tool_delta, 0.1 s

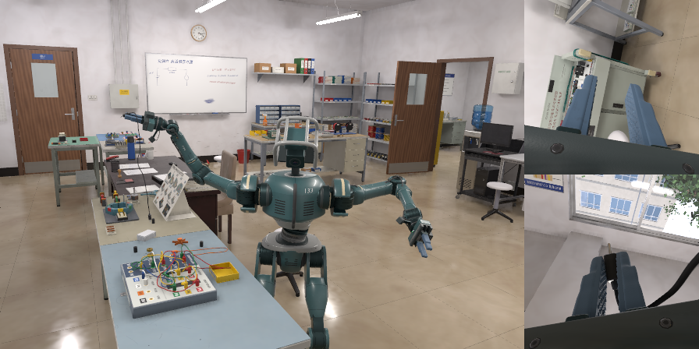R -618 172 1822, -90 -26 -34, 23 37 -90, 12. L 641 613 1380, -7 35 -93, -17 92 36, 30. Base. Camera 846, 1 23 97, 100 -2 0

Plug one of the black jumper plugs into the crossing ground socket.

R499500499500500500488 L500500500 B500500500
